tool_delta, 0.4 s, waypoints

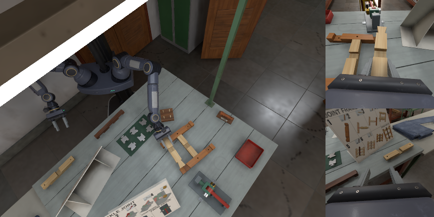R -787 1071 430, 30 57 -76, -93 0 -36, 56. L -55 1157 311, 41 63 -66, -85 0 -53, 40. Base. Camera 1251, -7 89 45, 100 8 0

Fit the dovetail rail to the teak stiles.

R500500499 L494488543507501494460 B500500500
